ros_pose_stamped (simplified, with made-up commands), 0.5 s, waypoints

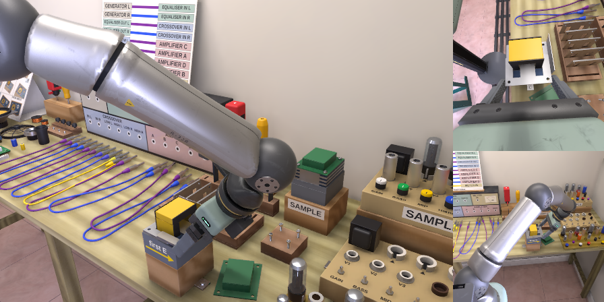R 437 -337 121, 0 62 -78, 100 0 0, 95. Camera 22 -727 539, 72 56 -41, 61 -79 -3
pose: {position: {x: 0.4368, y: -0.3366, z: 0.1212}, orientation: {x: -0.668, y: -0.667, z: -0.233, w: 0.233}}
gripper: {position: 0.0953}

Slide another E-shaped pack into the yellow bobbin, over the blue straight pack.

pose: {position: {x: 0.4366, y: -0.3384, z: 0.1212}, orientation: {x: -0.668, y: -0.667, z: -0.233, w: 0.233}}
gripper: {position: 0.1100}
